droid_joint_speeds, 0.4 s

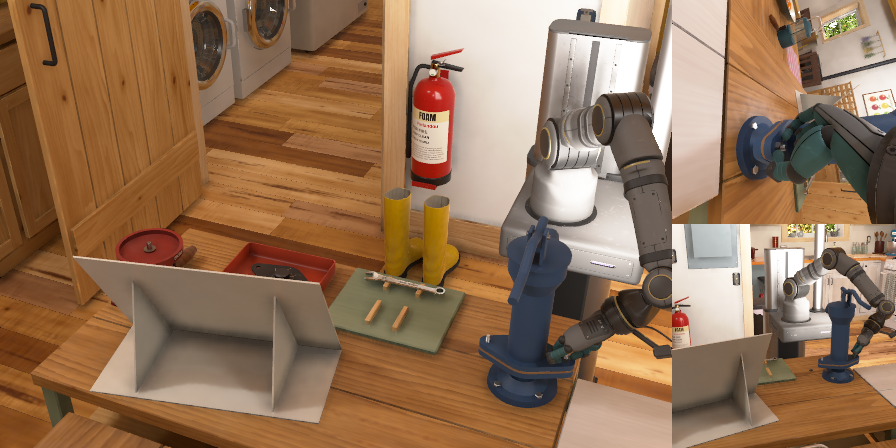R joints -29 48 0 83 129 -73 -84, 506 97 77, -24 -36 -90, 67 -73 11, 11, tips 14 22 90, 15 53 92, 6 37 53. Torso joints 565. Base. Camera 1646 207 1035, -77 -36 -53, -41 91 -2

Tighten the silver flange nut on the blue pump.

[0.08, -0.56, -0.19, 0.97, -1.60, 1.45, -0.20, 0.88, 0.000, 0.005, 0.000, -0.002, 0.005, 0.000, 0.000, -0.002, 0.010, 0.000, 0.000, 0.000, 0.000]
